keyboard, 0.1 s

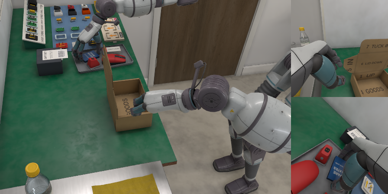R -229 908 1288, 0 100 -1, -80 -1 -60, 81, tips 21 8 153, 30 109 155, 6 110 154. L 45 711 727, -31 81 50, 93 14 35, 31, tips 21 -33 153, 29 -83 155, 6 -84 155. Base. Camera 1731, 4 68 74, 100 -6 0

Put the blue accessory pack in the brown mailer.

R> x17 L> x1
